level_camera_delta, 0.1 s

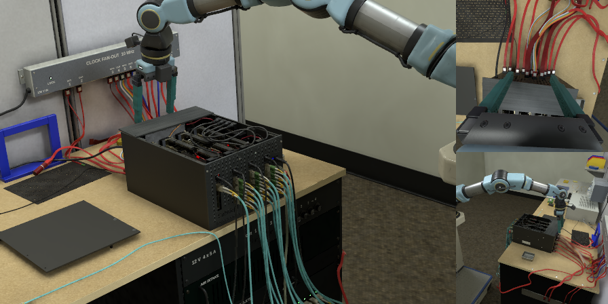R -204 567 1665, -13 98 15, 75 -1 66, 80. Camera 720, -2 37 93, 100 6 0

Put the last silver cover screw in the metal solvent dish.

R502501497
